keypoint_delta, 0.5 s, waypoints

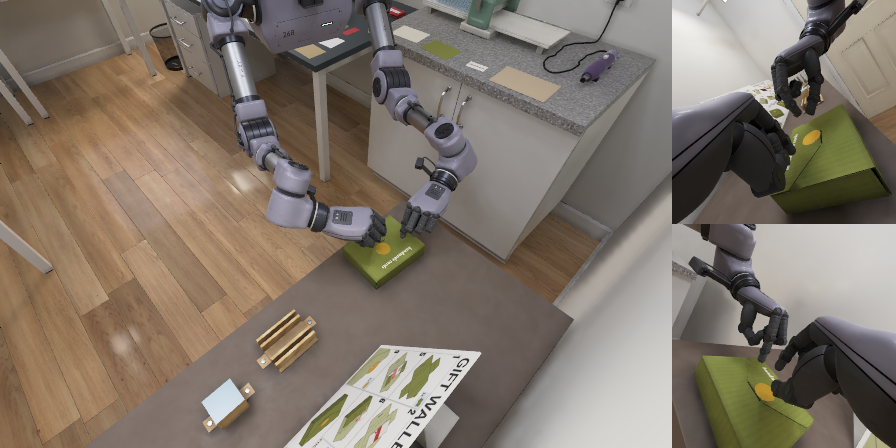R 80 679 507, 56 83 1, 82 -55 -15, 4, tips 15 33 123, 22 60 124, 5 44 73, -11 40 65, -27 38 59. L 153 698 526, -32 85 -43, 51 53 68, 0, tips 21 -44 80, 20 -47 124, 5 -44 75, -11 -40 66, -27 -37 60. Base. Camera 765, -1 78 63, 100 2 0

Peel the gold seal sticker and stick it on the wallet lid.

R509503507489506483478514471t500500501i500499501m500500500r500500500l500500500 L497509498501501500501501500t501500501i500499501m500500500r500500500l500500500 B500500500
